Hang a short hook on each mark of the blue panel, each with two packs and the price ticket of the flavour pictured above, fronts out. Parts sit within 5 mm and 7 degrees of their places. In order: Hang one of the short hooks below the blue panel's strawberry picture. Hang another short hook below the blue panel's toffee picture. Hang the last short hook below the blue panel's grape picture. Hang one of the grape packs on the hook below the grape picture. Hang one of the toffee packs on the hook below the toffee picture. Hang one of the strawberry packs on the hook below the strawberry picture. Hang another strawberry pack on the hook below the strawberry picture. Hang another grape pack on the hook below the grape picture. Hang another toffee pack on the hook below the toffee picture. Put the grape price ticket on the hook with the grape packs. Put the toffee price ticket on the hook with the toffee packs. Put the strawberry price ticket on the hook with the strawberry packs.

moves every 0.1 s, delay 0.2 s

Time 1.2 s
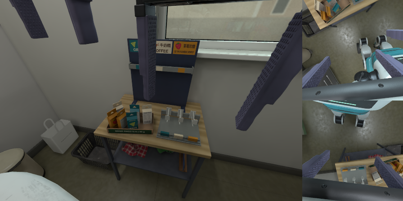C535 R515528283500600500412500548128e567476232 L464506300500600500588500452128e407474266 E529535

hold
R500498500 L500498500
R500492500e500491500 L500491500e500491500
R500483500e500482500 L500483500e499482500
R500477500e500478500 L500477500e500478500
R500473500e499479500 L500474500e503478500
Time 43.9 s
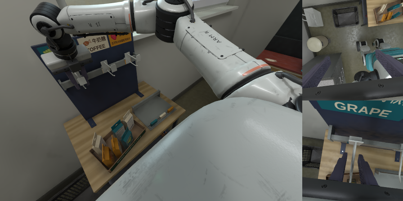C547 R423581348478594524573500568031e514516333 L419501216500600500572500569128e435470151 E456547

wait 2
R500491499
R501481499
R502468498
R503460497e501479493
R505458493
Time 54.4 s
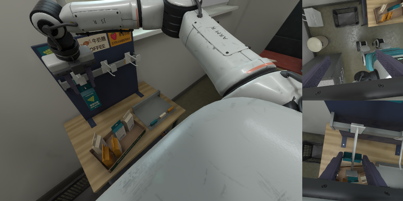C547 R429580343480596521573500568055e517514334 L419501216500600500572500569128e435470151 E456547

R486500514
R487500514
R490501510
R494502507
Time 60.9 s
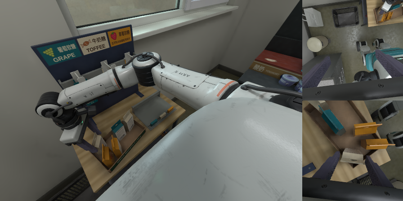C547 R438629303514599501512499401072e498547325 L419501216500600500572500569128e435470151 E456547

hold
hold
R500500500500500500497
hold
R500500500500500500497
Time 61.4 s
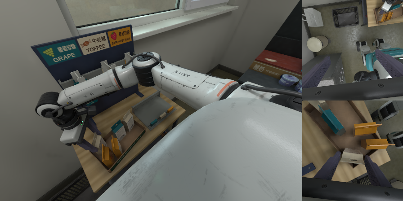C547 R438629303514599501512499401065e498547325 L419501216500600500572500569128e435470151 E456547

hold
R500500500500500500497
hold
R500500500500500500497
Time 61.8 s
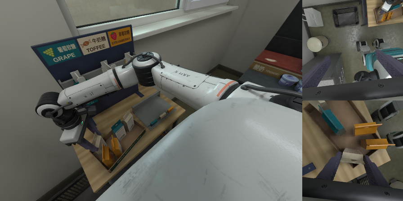C547 R438629303514599501512499401059e498547325 L419501216500600500572500569128e435470151 E456547

hold
R500500500500500500497
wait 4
R500492501501500500500
R500483501
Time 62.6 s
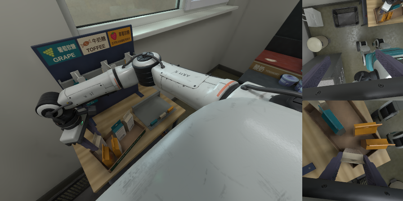C547 R438629303514599501512499401056e498547325 L419501216500600500572500569128e435470151 E456547

R499479500e500485502
R499478500
R500474500
R500469500
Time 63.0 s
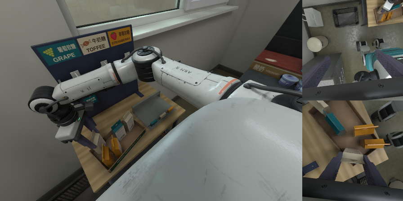C547 R438620303514599502512500401056e498541326 L419501216500600500572500569128e435470151 E456547

R500461500
R500454500
R500453500
R501456500500502500500
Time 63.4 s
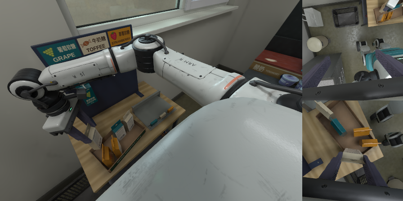C547 R438604303514599502512500401056e499533327 L419501216500600500572500569128e435469151 E456547

R503460503500510500500
R506466506500520500500
R510480511500533500500
R513493514500543500500
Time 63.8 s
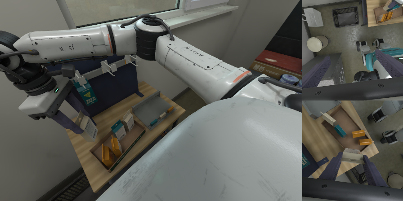C547 R439586305514599500497500400056e501524328 L419501216500600500572500569128e435470152 E456547

R514499515500548500500
R514500515499549500500
R514500516499548500500e527497514
R514499516500548499500
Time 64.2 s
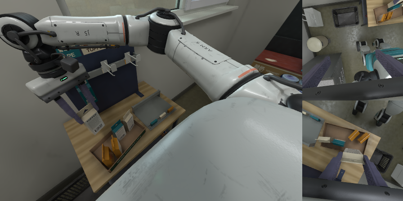C547 R445585311510599491434500425056e511524334 L419501216500600500572500569128e435470151 E456547

R513499516500548499500
R512500516500548500500
R513500517500548500500
R513499517500548500500
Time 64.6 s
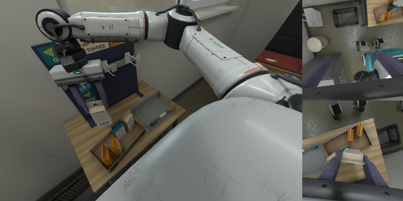C547 R451584318502599486401500488056e524523339 L419501216500600500572500569128e435470151 E456547

R513499517500548500500e530495506
R513499518500549500500e528494504
R513499518500549500500e527496503
R513500518500548499500e525497502
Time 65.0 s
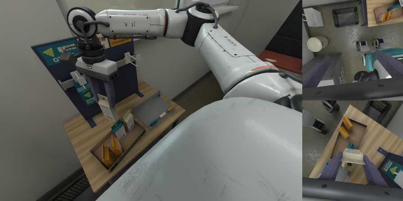C547 R456584326492599489418500557056e537522342 L419501216500600500572500569128e435470151 E456547

R514499519500548499500e523496501
R514499519500548500500e520496500
R514499519500548500500e518495499
R515499518500548500500e515496499
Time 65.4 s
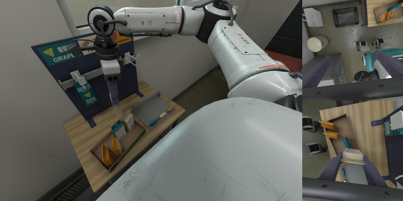C547 R463584334486599497476500597056e546520342 L419501216500600500572500569128e435470151 E456547

R515499519500549500500e513496499
R514500520500548500500e509494498
R506500524500542500500e499496499
R497499528500535500500
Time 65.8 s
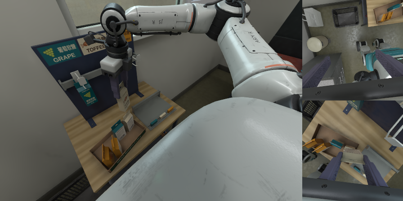C547 R469584342488599507547500588056e552518342 L419501216500600500572500569128e435470151 E456547

R491500525500521499500
R489500517
R492499508
R497499503
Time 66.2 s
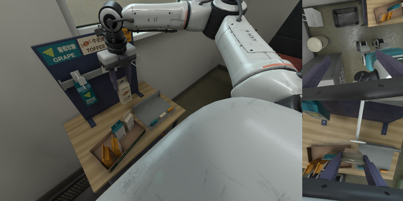C547 R466584352491599510574500568056e547518342 L419501216500600500572500569128e435470151 E456547

R500500500501500501500
R500500500
hold
R499499501
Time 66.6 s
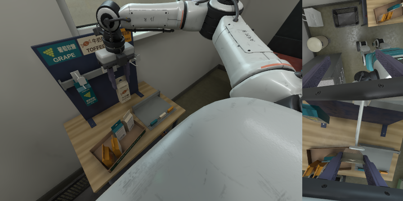C547 R465584353491599511574500568056e547518342 L419501216500600500572500569128e435470151 E456547

R495500505
R490500510
R487500514
R485500516
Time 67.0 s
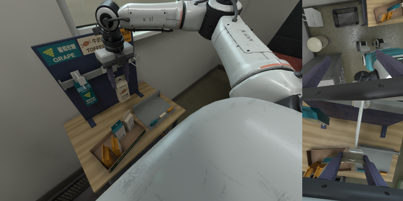C547 R463584355491599511573500568056e544518342 L419501216500600500572500569128e435470151 E456547

R487500514
R490499511
R492500509
R493502507
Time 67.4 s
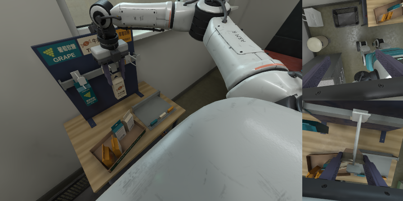C547 R458584361491599510573500568056e538519341 L419501216500600500572500569128e435470151 E456547

R494503507
R493504507
R493503508
R492502508
